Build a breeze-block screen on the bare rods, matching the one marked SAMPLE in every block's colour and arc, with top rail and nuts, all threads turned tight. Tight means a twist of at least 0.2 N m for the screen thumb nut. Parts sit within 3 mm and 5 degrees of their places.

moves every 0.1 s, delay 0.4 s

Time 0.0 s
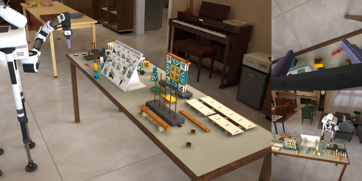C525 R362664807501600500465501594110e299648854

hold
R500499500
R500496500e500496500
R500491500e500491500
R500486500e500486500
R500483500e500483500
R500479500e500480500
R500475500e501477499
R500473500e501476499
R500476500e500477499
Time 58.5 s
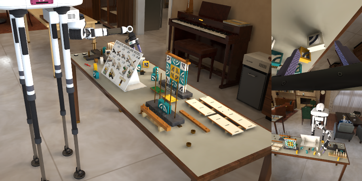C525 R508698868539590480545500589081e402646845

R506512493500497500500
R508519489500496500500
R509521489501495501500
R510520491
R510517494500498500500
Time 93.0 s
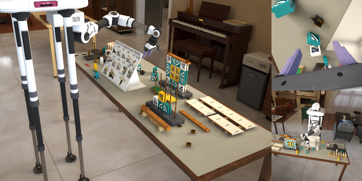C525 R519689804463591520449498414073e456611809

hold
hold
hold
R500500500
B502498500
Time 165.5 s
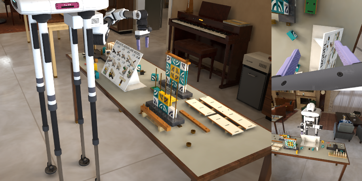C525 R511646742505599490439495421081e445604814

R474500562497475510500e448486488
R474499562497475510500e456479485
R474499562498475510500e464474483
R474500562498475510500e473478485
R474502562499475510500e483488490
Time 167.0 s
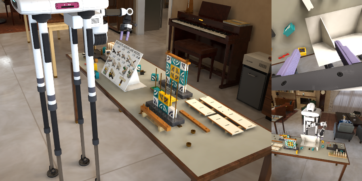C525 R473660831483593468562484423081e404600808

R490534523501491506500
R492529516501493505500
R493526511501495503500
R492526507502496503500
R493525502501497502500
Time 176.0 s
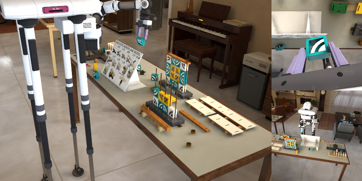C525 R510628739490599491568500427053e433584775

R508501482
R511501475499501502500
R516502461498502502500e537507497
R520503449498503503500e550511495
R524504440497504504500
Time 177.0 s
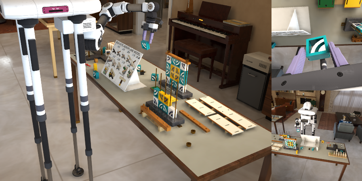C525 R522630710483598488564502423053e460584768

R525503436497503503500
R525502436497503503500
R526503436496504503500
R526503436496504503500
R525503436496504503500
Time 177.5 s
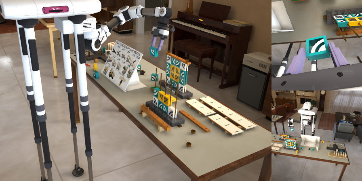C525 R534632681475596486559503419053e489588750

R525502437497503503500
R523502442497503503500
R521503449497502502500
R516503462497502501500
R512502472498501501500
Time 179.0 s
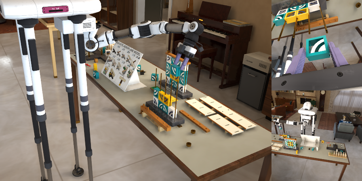C525 R559640617462590480548501413053e515600689

R499502501
R498505502
R498506502
R499506501
R500506500
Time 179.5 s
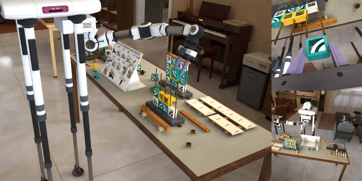C525 R559642616462590479548500412053e516601689

R500507500
R500507500
R500507500
R500506500
R499504501
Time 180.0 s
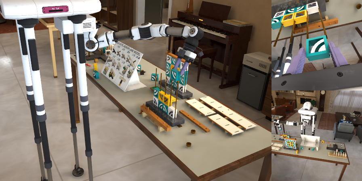C525 R558645617461590479548500412053e516603691

R500503501
R500503500501500501500
hold
hold
R500500500
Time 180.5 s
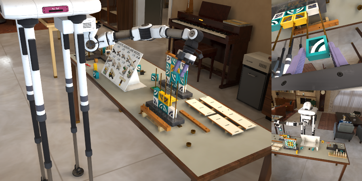C525 R558648617462590479548500413053e516604692

hold
hold
R500506500
R500513500
R500518500
R500520500
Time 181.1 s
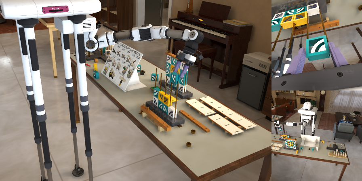C525 R558649617461590480548501413053e516604691

R500527500
R500534500499500499500
R501538500
R501538500
R501531500
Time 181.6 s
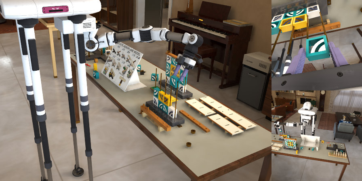C525 R558656617461590480548501412053e517609692

R500523500
R500518500
R500518500
R500519500
R500520501
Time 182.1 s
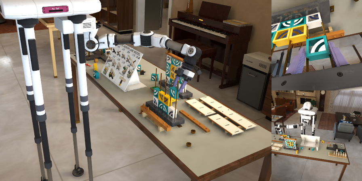C525 R558674616461590479548500412053e518617693

R500518501501500501500
R500515501
R500509500
hold
R500500500
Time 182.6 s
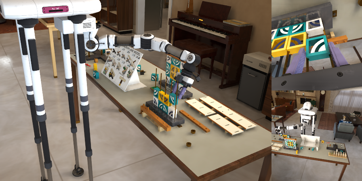C525 R558683617461590479548500412053e518622693

hold
hold
R500500500500500500517
hold
hold
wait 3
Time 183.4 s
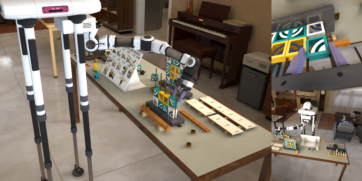C525 R558687617461590480548501412053e518623692

hold
hold
R506493507500500500503
R512485514501498499500
R513478522502496499500
R510476526502494499500e499481519
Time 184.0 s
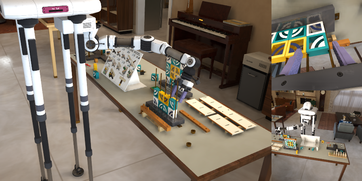C525 R558687617461590480548501412070e518623692

R507474531503492499500
R504471535504490499500
R502465542505488499500
R501460548505486499500
R501457552505485499500
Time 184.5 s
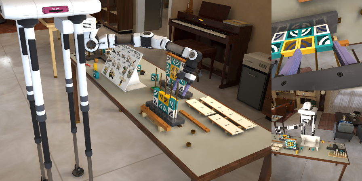C525 R563677628464591480555503417073e518616700

R501458553505485499500
R501462554505485499500
R501466557505485499500
R501473561505485499500
R501479564504485498500
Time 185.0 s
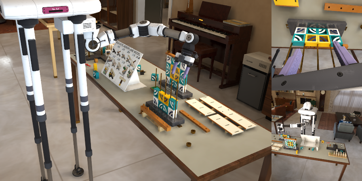C525 R564657651471594480574508433073e511601720

R501487565503486498500
R501492567503487499500
R501497568503488499500
R501499568503488499500
R501500568503488499500
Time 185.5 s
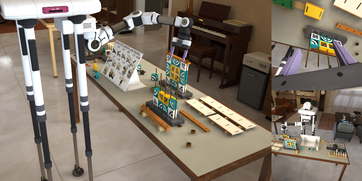C525 R565644686481596480590509457073e499591739

R501500568502488499500
R501501567502488499500
R501501567502488499500
R501500567502488498500
R501499568502488498500
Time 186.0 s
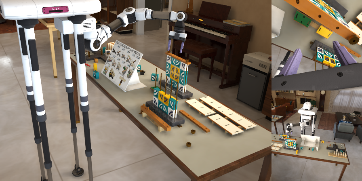C525 R565643720487597480597509477073e487590753

R501500568502488498500
R501503567502487499500
R501511565501485498500
R502522560501483498500
R502539549501480497500
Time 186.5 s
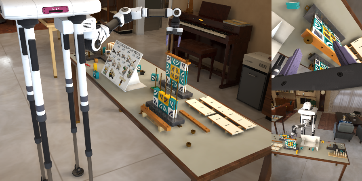C525 R566643751493598481600507497073e480592760

R503553534501478497500
R503564519501477497500
R503565508500479497500
R503561501500482497500
R503553499499485498500
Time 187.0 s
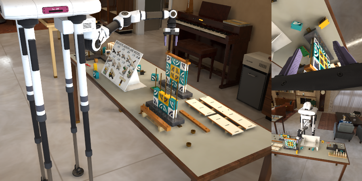C525 R567658778502598481596503528073e478601765

R503542498499488498500
R503533497499491498500
R504528496500493499500
R505527495500495499500
R506525494500497499500
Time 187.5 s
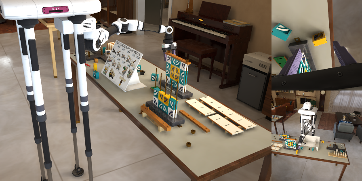C525 R568686779511598482583501555073e475613770

R506521493
R504512495500499500500
hold
R500500500
R500500500
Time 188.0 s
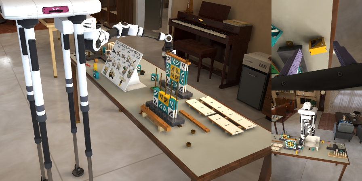C525 R571699776515597482579500562073e476620770

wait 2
R501507496500500500495
R502514493
R504518491
R505517492
R505515492
R504512494
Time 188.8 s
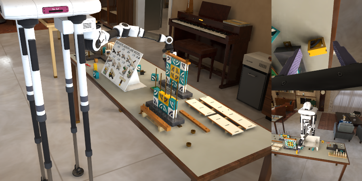C525 R571702775514597482578500562073e477621769

R503507496
hold
hold
R500500500
hold
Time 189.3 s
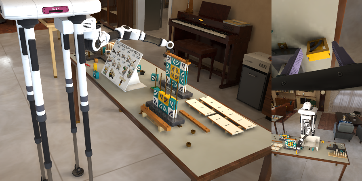C525 R573710771514597482578500562068e480625767

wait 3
R501500501
hold
R500500500
hold
hold
R499499500
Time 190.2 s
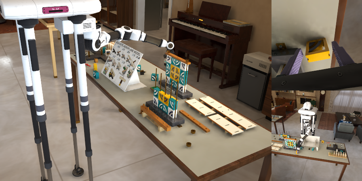C525 R574710771514597482578500562068e480625767

R498498500500500501500
hold
hold
hold
R500500500500500500460
R500500500500500500460
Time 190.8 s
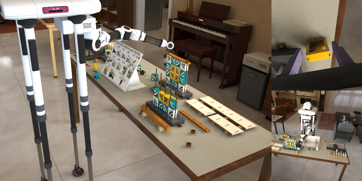C525 R573710771514597482578500562068e480625767

R500500500500500500460
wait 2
R500500500500500500460
R500500500500500500490
R500500500500500500490
R500500500500500500490
hold
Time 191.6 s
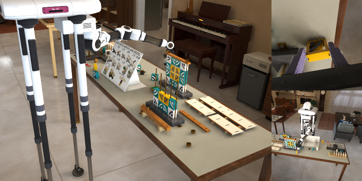C525 R573709771514597482578500562053e480625767

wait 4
R500489500
R500477500500501500500
R500465500501503500500
R499462499501505500500
R499459499501507500500
R499457500501508500500
R499449499501509500500
R499441499501511500500
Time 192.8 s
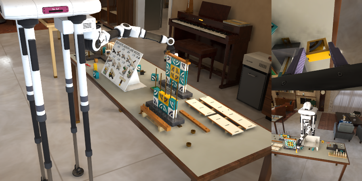C525 R573698771513598483581500559053e479618768

R499434499501513500500
R499433499502513500500
R499433499502513500500
R499433497501514501500
R498435491501515501500
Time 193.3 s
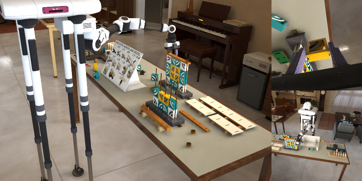C525 R572668771510598483591498542053e478605767

R497438482502515501500
R495449466502516500500
R492461452501517500500
R491479442501517501500
R491491437501515501500e497495500
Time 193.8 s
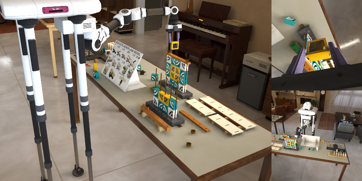C525 R572638768505599485598498521053e481591759

R491499434500514501500e501500500
R491500434500513501500e506507500
R491500434500513501500e510506495
R491501434500513501500
R491501434500513501500
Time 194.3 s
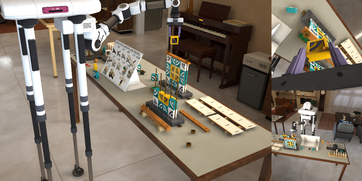C525 R567627736501599486600498491053e479584757

R491500433500513501500
R490500434500513501500
R490500434499514501500
R491501434499514501500
R491503434499515501500
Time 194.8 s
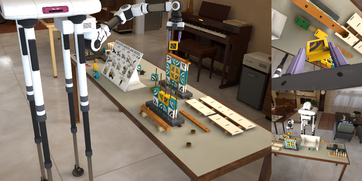C525 R563627706497599487596499471053e485585752

R491506434499516501500
R491508435499518501500
R491510435499520501500
R491511436498520501500
R491512440498520501500
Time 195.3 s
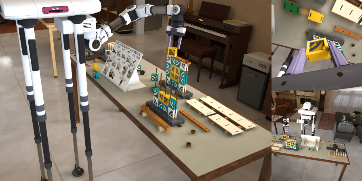C525 R558628673492599488585501447053e496584738

R492513447498518501500
R494512459498514501500
R496511469498511501500
R497510477499508501500
R497512480499507500500
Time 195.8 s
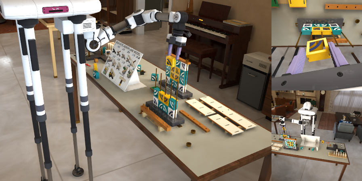C525 R554634642486598490562501422053e508589718

R498514486499505500500
R499516491499503500500
R499511496
hold
R500499500500500500500
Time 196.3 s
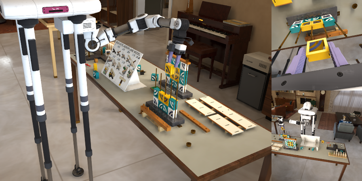C525 R552641630483598490550500413053e512593709

hold
hold
R500501501500500501500
R501502501
R501503501500501501500
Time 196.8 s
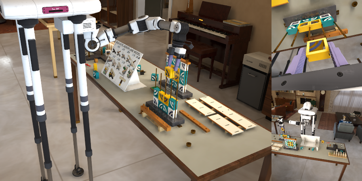C525 R552643628483598490549500413053e512594709

R501503500
R500503500
R500504500
R500505501
R500506501
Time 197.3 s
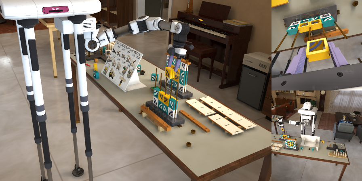C525 R552644629482598490548500412053e513595709

R500504500
hold
hold
hold
R500507500
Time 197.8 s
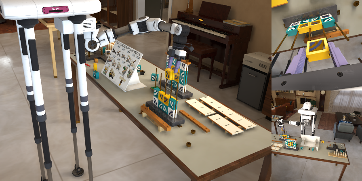C525 R552647629482598490548500412053e513596709

R500515500
R500522500
R500525500
R500534500
R500541501
R500539500
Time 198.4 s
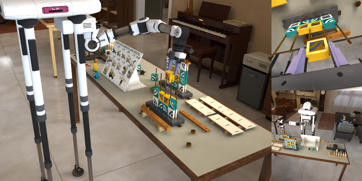C525 R552652629482598490548500412053e513599710

R500531500
R500523500
R500518500
R500510500
hold
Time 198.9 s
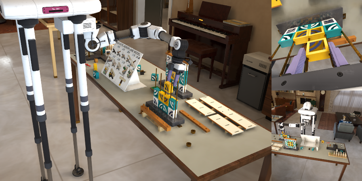C525 R552670629481598490548500412053e515607711

hold
hold
hold
R500500500500500500517
hold
hold
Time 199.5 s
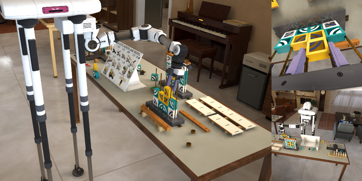C525 R552675629482598490548500412053e515609711

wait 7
R506493507500499500503
R511486515
R511480524500497500500
R507478529500497500500e494492520
R503474535500495500500
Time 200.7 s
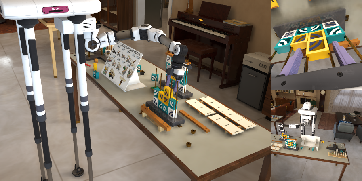C525 R552674629482598490548500412070e515609711

R500471540500494500500
R497467548500493500500
R495465553500493500500
R495465557501492500500
R494468559501492501500
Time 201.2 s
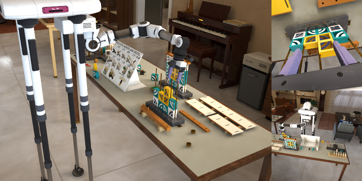C525 R556663643483598489553500415073e511603723

R494473561500493501500
R494479563500493500500
R494485565500493500500
R493490566500494501500
R493496567500495501500e469504532
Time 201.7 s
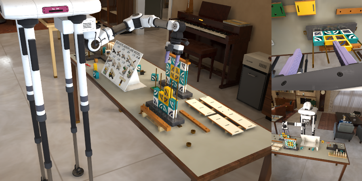C525 R553646670485598487564500423073e498594743

R493499567500495501500e469506529
R494500568500494500500e469505526
R494500568501494500500e471504522
R493500567501494500500
R493500567500495500500
